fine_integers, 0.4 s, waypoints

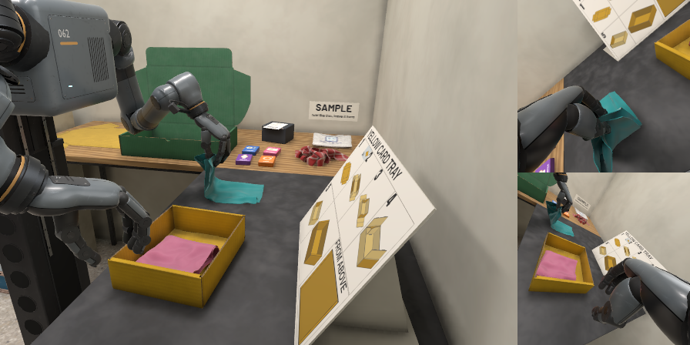R 416 -432 175, 14 15 -98, 64 74 20, 34, tips 17 21 123, 26 72 125, 6 71 125, -15 72 121. L 398 128 112, -12 0 -99, -99 -1 12, 0, tips 16 -42 124, 24 -56 125, 6 -58 126, -13 -46 119. Base. Camera 681 -813 444, -14 92 -35, 99 16 1
41610,-43208,17515,10717,28561,2927,3382,1686,2133,12311,2578,7180,12503,560,7149,12483,-1481,7185,12108,39798,12793,11210,21657,-21515,-1362,0,1603,-4162,12408,2427,-5599,12549,560,-5753,12583,-1254,-4645,11940,0,0,0

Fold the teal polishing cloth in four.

41568,-43201,17539,10713,28559,2931,3431,1679,2133,12306,2603,7233,12501,560,7239,12476,-1444,7188,12049,40073,12803,11246,21505,-21538,-1451,0,1905,-6186,11602,2325,-4334,12048,560,-4993,12232,-1262,-4648,11939,-3,3,3
